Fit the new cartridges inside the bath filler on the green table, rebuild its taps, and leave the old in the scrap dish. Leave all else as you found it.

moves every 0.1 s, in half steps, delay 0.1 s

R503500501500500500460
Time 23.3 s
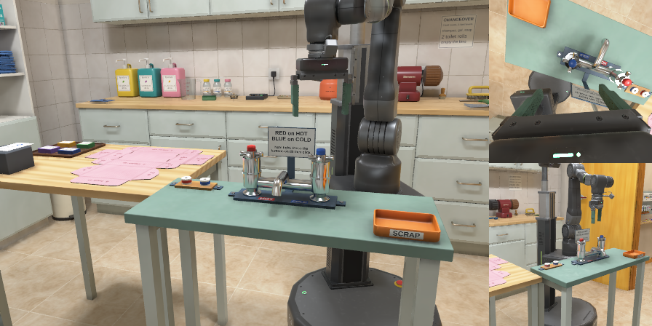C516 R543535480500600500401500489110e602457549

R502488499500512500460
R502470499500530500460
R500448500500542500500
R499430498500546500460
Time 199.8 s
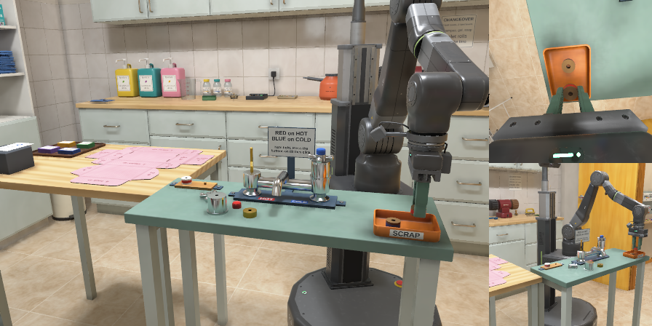C516 R583577428500600500531500595027e603470505

hold
hold
R503518501
R502538499
R502542499
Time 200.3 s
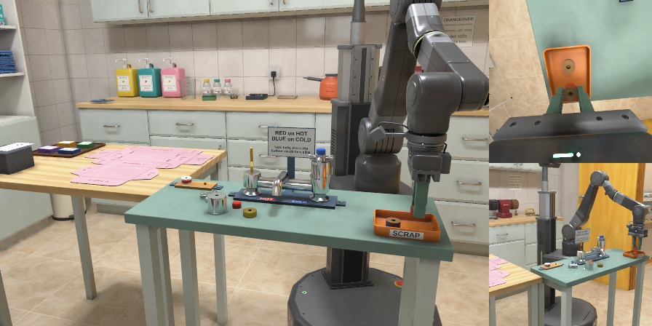C516 R583579428500600500531500595027e603471503

R501530502500500500510
R501516504500500500508
hold
hold
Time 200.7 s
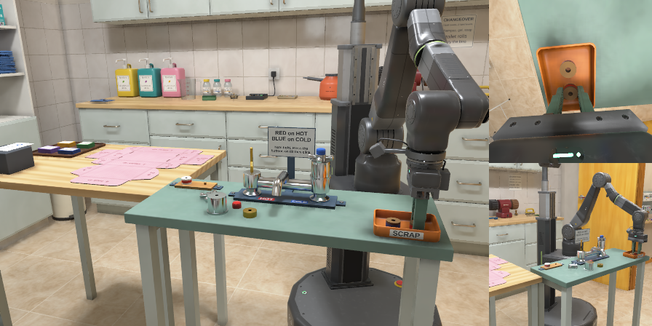C516 R583585428500600500531500595037e603472500

hold
hold
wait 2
R500478500
R499454503500500500508
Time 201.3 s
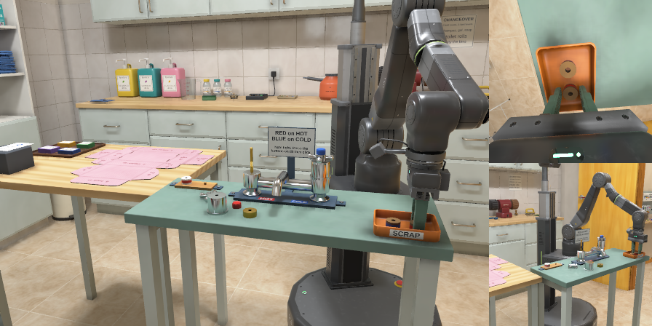C516 R583585428500600501531500595035e603472501

R489426510
R476412517
R455410529
R436420542
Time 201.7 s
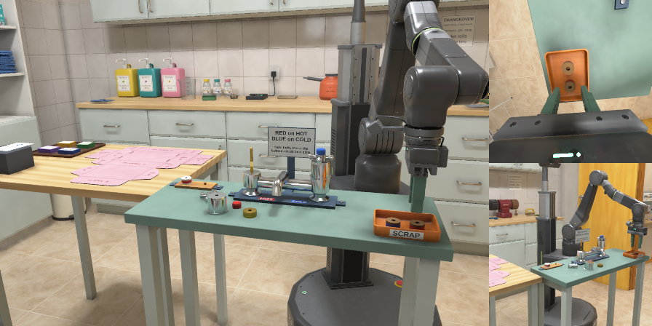C516 R580569430500600500531500595043e602467511

R421432552
R414446556
R410458557500500500500
R408466558
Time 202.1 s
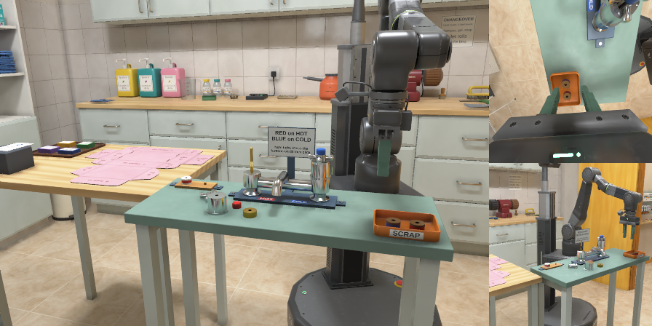C516 R565557439500600500531500595043e598464519

R405474561
R403480562
R405484561
R405488561
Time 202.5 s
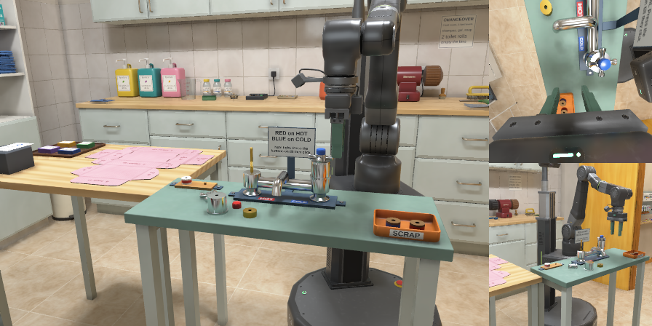C516 R544551452500600500531500595043e593462525

R404492564
R403496562
R403498562
R405502561
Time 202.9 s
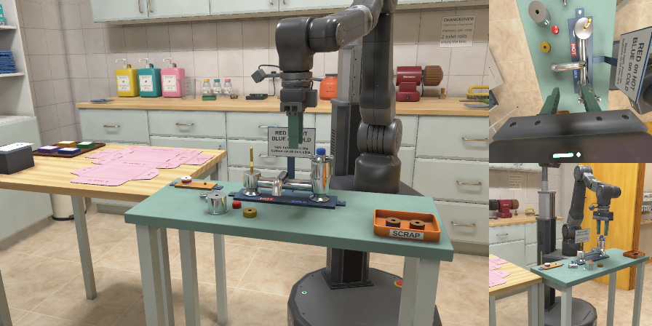C516 R521549466500600500531500595043e584463528

R405506561
R405510561
R405512561
R405516561
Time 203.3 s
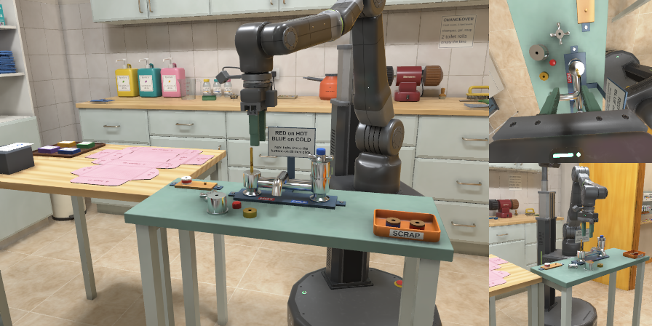C516 R500551480500600500531500595043e573466527

R405520561
R407524561
R409530560
R410536557
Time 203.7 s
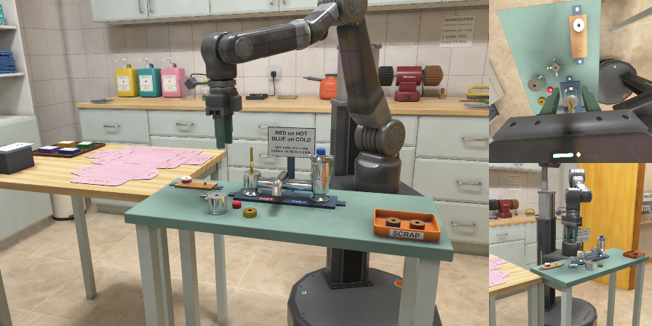C516 R480556492500600500531500595043e559472527

R415542554
R424546548
R440548540
R456550531
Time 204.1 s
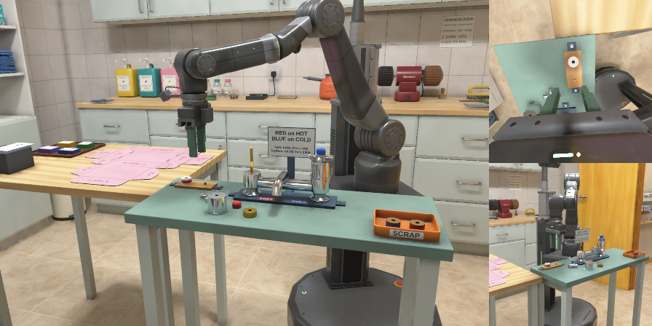C516 R464564502500600500531500595043e549478527

R471546519
R482540510
R493528505
R501518502
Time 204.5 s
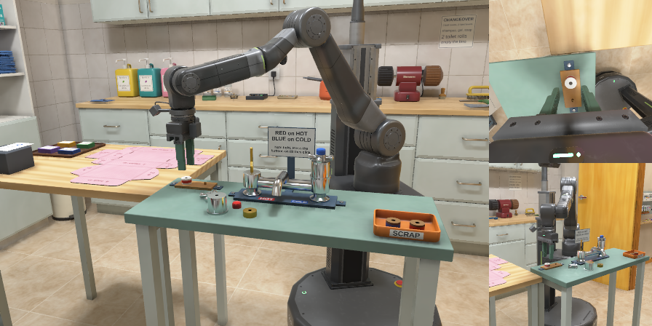C516 R456575507500600500531500595043e540484527

R503508501
hold
hold
hold
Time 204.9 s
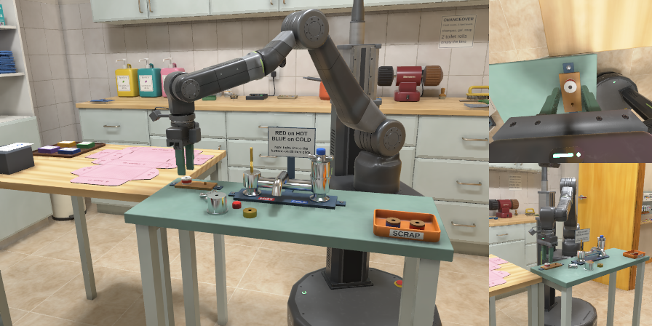C516 R456577507500600500531500595043e540484527

hold
R502498499
R504498499
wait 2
R502498499
hold
R502502499
R501516502
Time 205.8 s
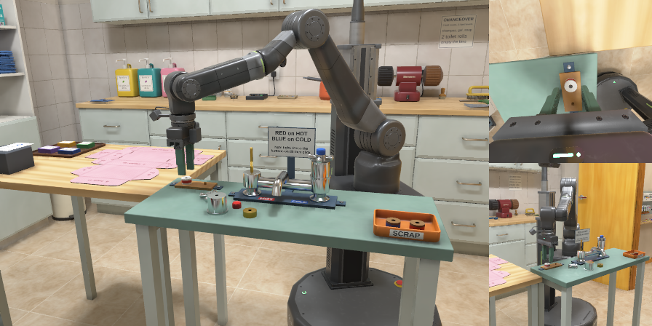C516 R456577507500600500531500595043e540484527

R501530502
R501532502
R500524500500500500473
R501514502
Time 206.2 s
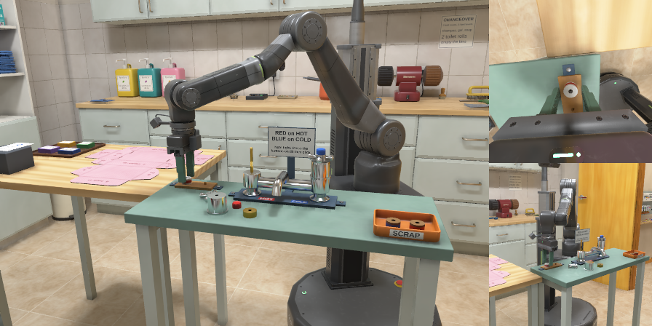C516 R456583507500600500531500595043e538486526

hold
hold
R502498499
hold
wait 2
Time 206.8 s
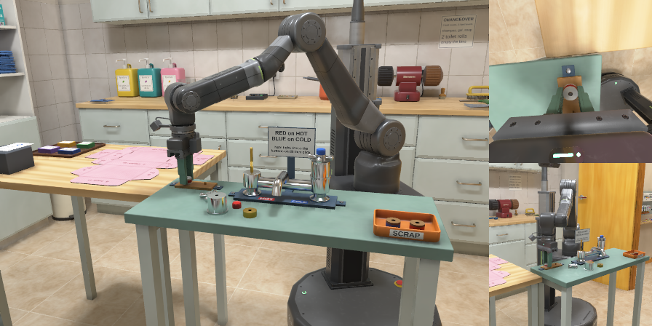C516 R456584507500600500531500595027e538486526

hold
R502480499
R506460498
R522446490
R541444479
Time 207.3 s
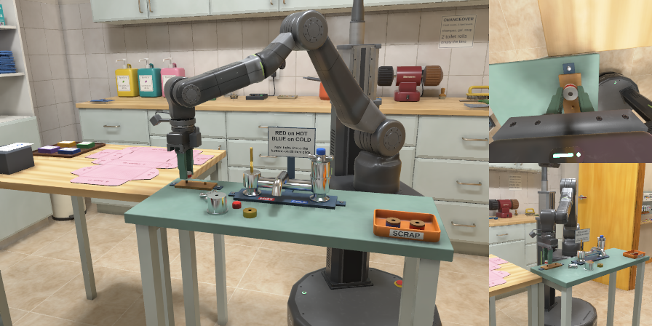C516 R457577506500600500531500595027e541483527

R563438467
R575436461
R581436459
R581438459
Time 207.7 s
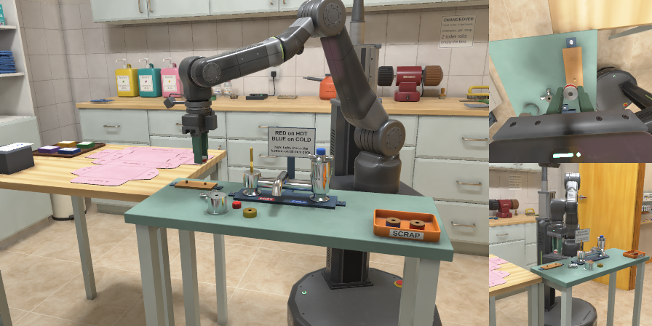C516 R470566500500600500531500595027e551476527

R581440459
R581444459
R577452460
R571460462
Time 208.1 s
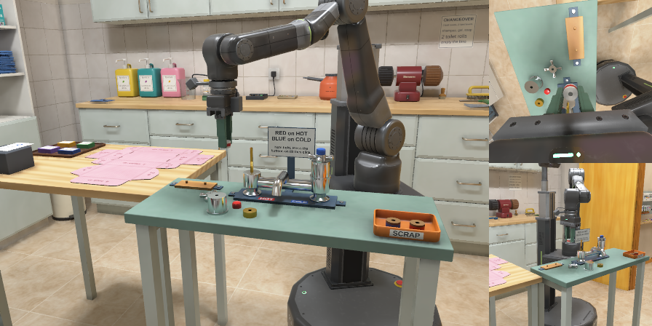C516 R487554491500600500531500595027e565469528

R565474466
R556490472
R539510480
R523524488
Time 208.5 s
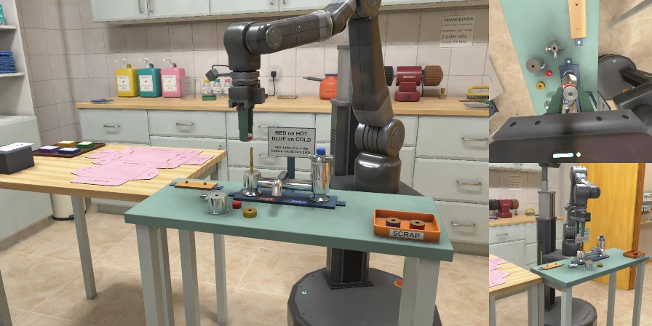C516 R500550483500600500531500595027e576465529

R511526496
R504518501
R503508501
hold
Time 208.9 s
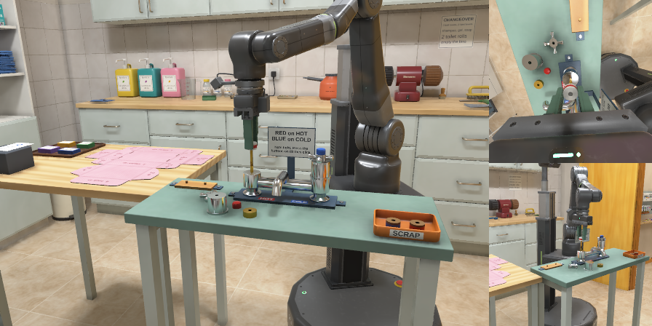C516 R501555483500600500531500595027e575465529

hold
hold
R501520502
R503542501
R503556501
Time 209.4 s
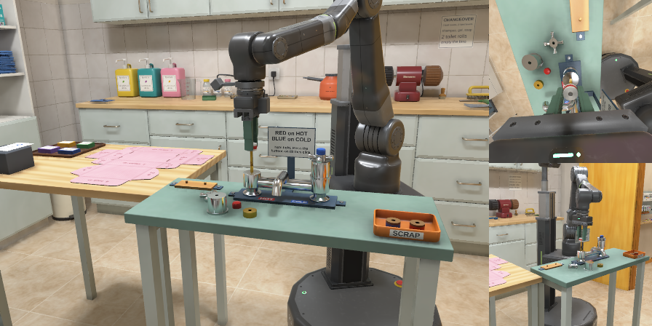C516 R501558483500600500531500595027e574466528

R503556501
R501546502
R501530502498500501516
R503514501
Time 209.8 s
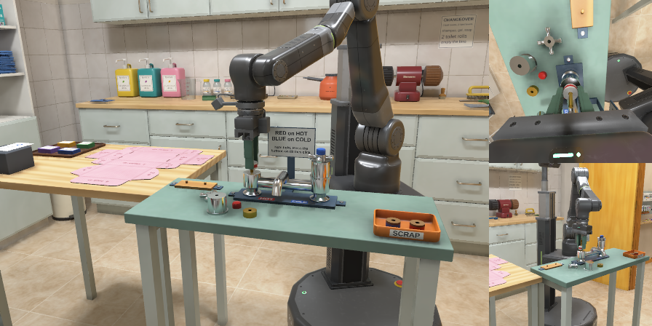C516 R501568483500600500531500595027e571467525

hold
hold
hold
hold
hold
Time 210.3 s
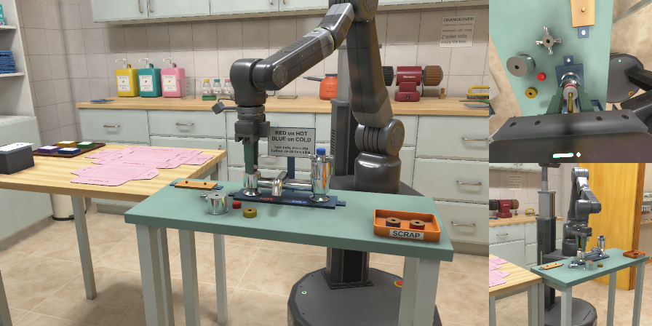C516 R501569483500600500531500595027e571467525

hold
hold
hold
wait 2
R500476500
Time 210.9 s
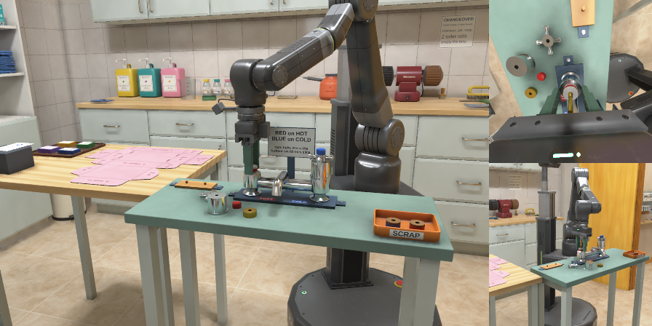C516 R501570483500600500531500595043e571467525

R502452499500498500503
R503424497500486500500
R500412489500472500500
R499426468500466500500
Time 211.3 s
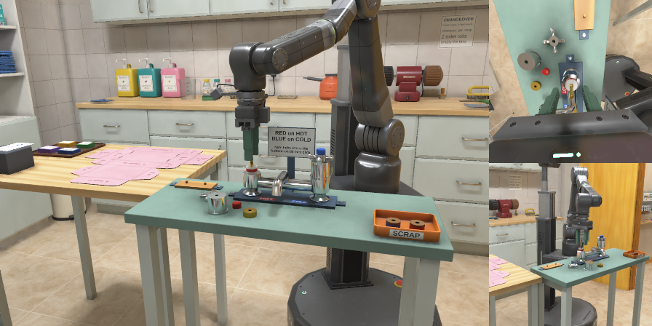C516 R501555481500600500521500598046e575465528

R498458448500464500500
R498508429500464500500
R497548418500464500500
R497574420500464500500
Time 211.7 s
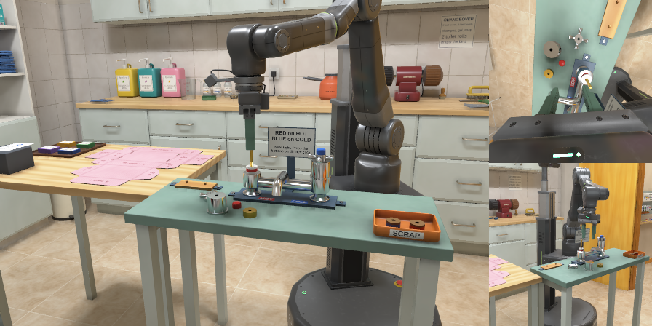C516 R500555467500600500495500600046e572469520

R499580432500464500500
R501578449500464500500
R499570462498466501500
R499556473498466501500
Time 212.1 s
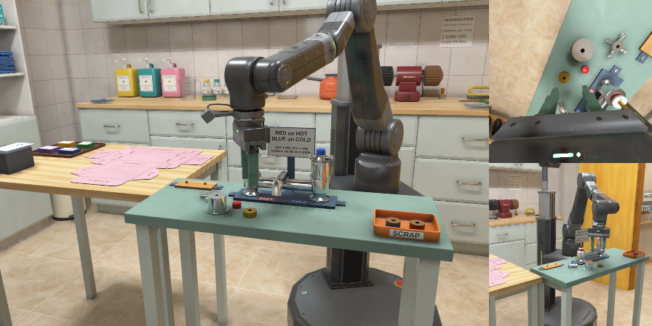C516 R500572455500600500469500595046e566476509

R500544483498466501500
R500530494498478501500
R502518499
hold
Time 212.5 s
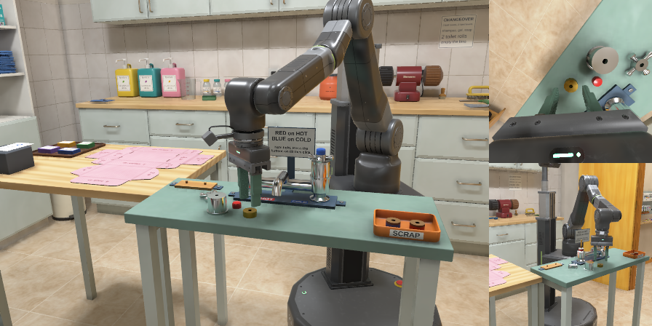C516 R499579453500600500454500589046e564479506

hold
R501498502
hold
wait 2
R501514502
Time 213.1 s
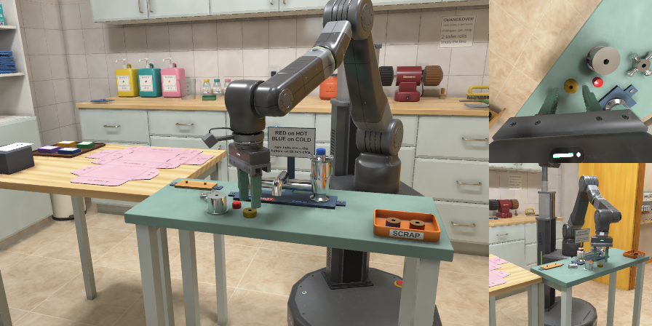C516 R499580453500600500454501589046e564479505

R501528502
R503530501
R503520501500500500473
R503512501
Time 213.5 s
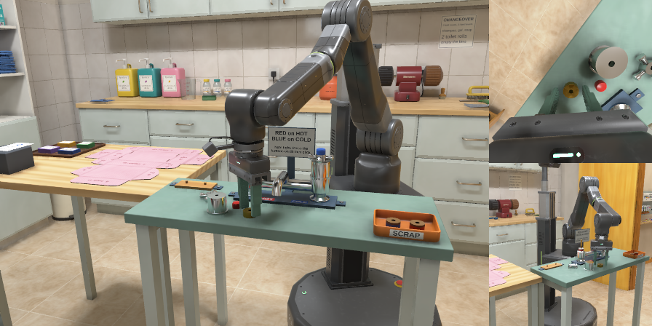C516 R500585453500600500454500589046e562481504

hold
hold
R501498502
hold
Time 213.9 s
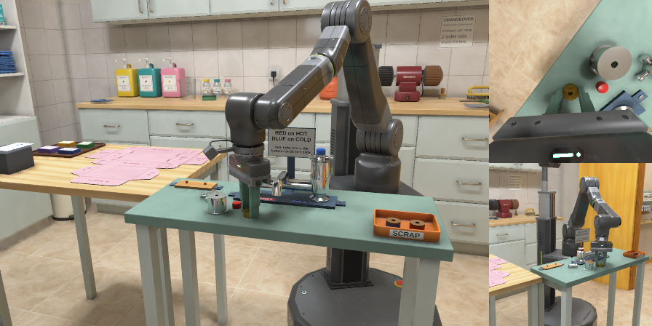C516 R500586453500600500454500589029e562481503

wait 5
R501498504
hold
hold
hold
R501484502500456500500
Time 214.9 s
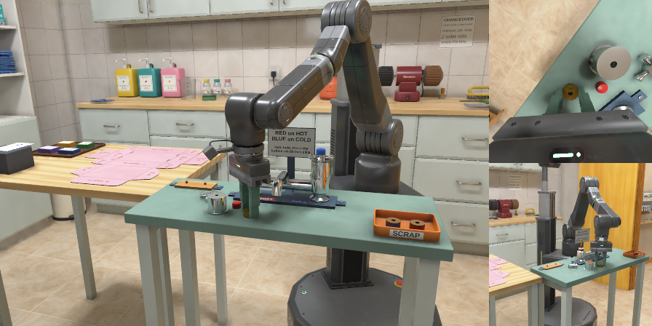C516 R499586453500600500454501589029e562481504

R501468504500414500500
R503450516500396500500
R504438528500394500500
R503428544500394500500
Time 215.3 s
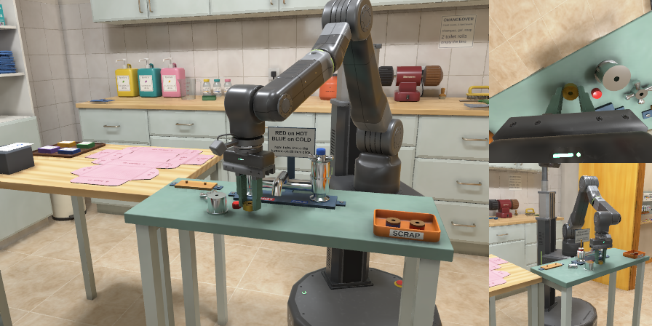C516 R500581454501600500417500556029e564479506

R504424552500394500500
R505424556500392500500
R505428556500392500500
R505434556500394500500
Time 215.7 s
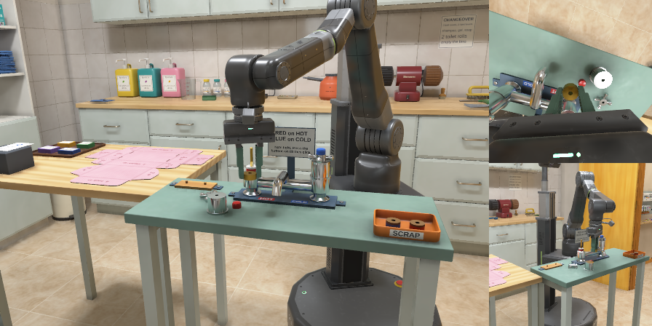C516 R500563465500600500404500471029e570470518

R504440554500394500500
R503450550500394500500
R504460547500392500500
R505478543500392500500
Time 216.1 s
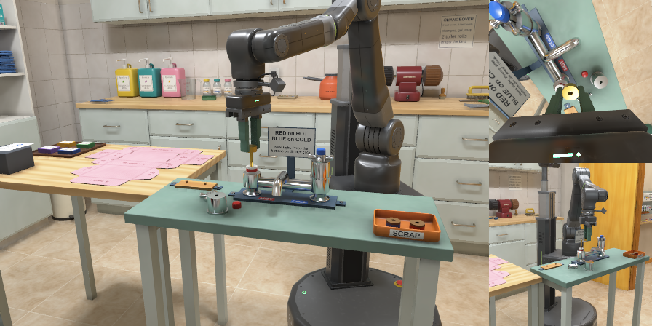C516 R501552476500600500452500412029e575466526

R505496538500394500500
R502514525500394500500
R501522510500400500500
R501522502500436500500
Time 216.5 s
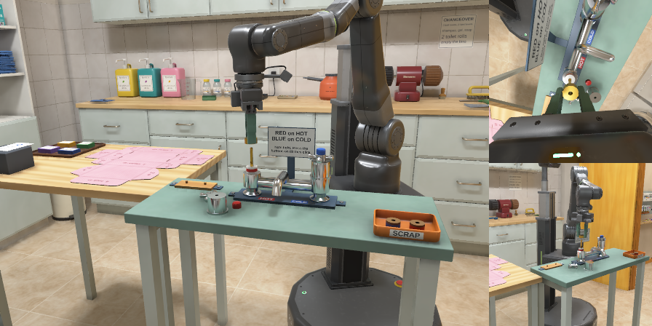C516 R501552483500600500528500404029e576465529

R503514501
R503506501498496501500
hold
hold
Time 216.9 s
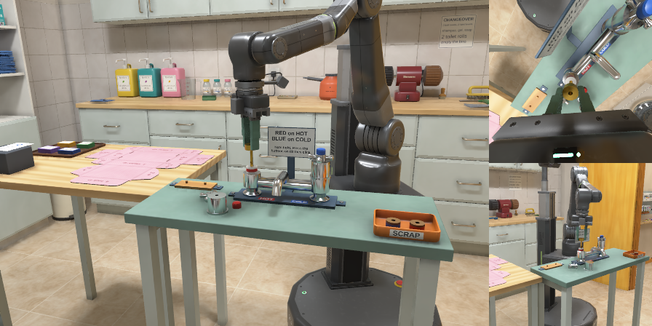C516 R501555483500600500546500411029e575465529

R503512501
R503528501
R503538501
R501538502
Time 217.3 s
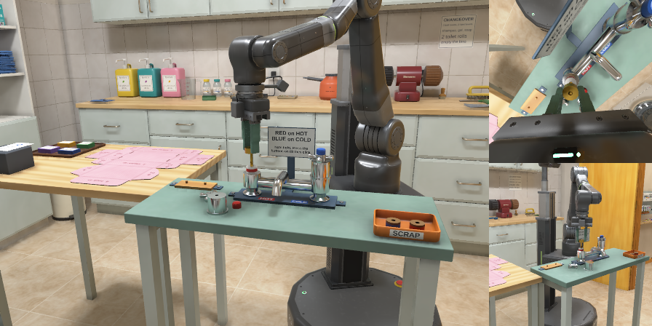C516 R501559483500600500546500411029e574466528

R501530502
R503518501500508500500
R503508501500550500500
R501502502500594500500
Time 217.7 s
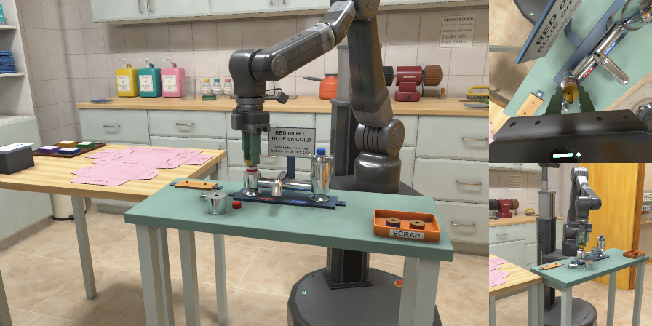C516 R501564483500600500541500409029e573466526

R501502502500616500500
R501502502500622500500
R501502502500622500500
R501502502500622500500
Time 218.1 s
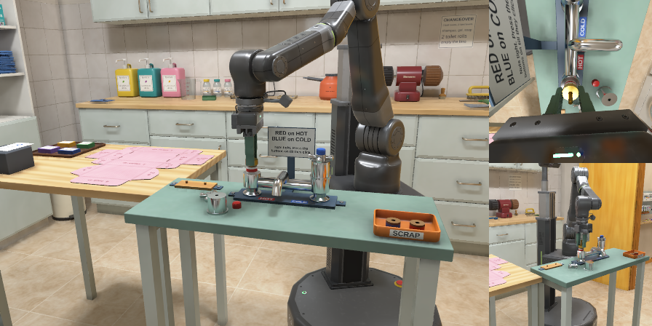C516 R501564483500600500470500405029e573466526

R501502502502622499500
R501502502500624500500
R501502502500624500500
R501502502500622500500
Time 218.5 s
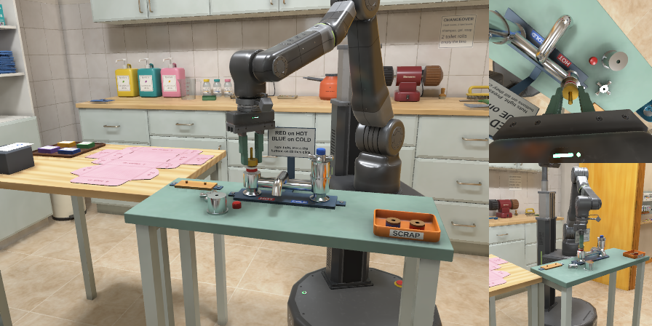C516 R501565483500600500407500463029e573466526

R501502502500622500500
R501502502500622500500
R501502502500622500500
R501502502499622498500
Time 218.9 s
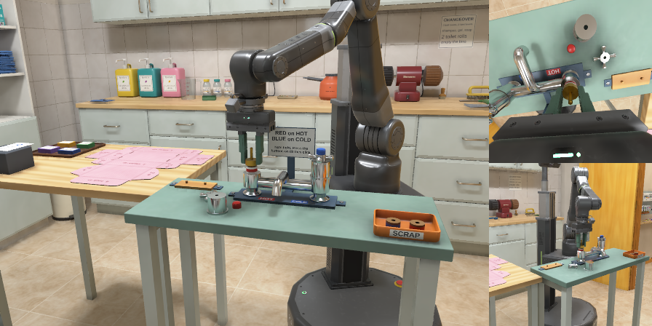C516 R501565483500600500419500558029e573466526

R501502502500622500500
R501502502500624500500
R501502502500624500500
R501502502500622500500
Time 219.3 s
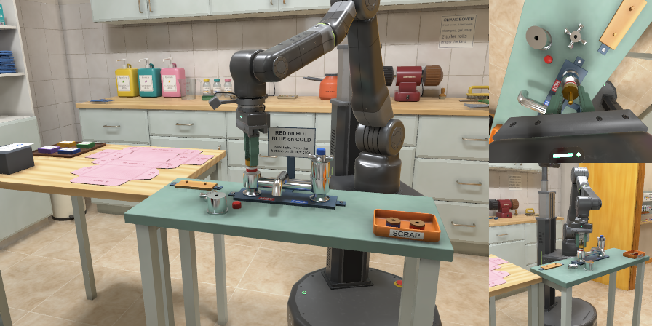C516 R501565483500600500494500600029e573466526

R501502502500622500500
R501502502500622500500
R501502502500622500500
R501502502500622500500
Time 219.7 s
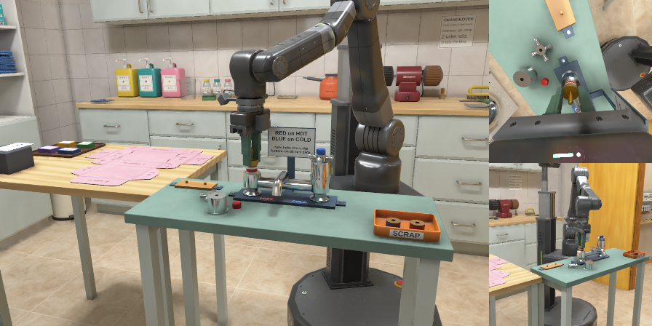C516 R501565483500600500574500568029e573466526

R501502502500624500500
R501502502500624500500
R501502502500622500500
R501504502500614500511
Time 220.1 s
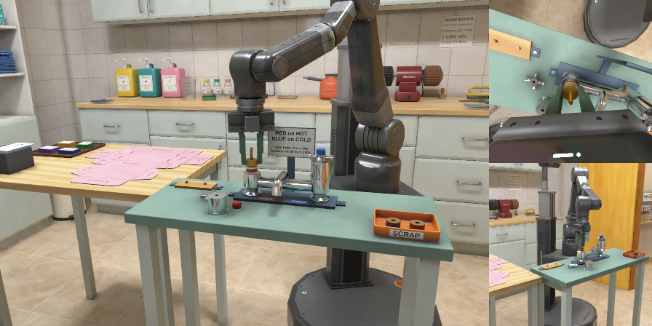C516 R501565483500600500599500485029e573466526

R501502502500574500500
hold
hold
hold
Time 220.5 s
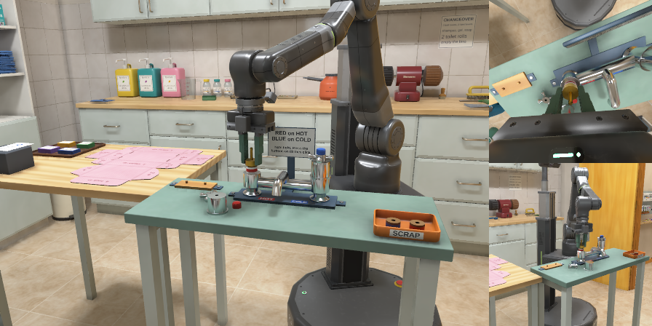C516 R501565483500600500584500445035e573466526

hold
hold
hold
hold
R503498501500454500500
